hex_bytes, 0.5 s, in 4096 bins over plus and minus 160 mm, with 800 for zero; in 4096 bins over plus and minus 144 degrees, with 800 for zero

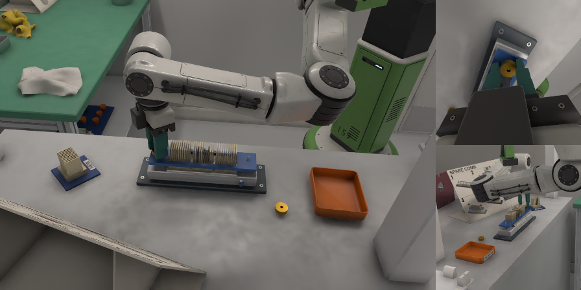R -113 525 601, 0 100 0, -53 0 85, 27. Base. Camera 608, 3 65 76, 100 -4 0

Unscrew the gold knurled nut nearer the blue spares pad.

8008018008058004CFFFC800800800
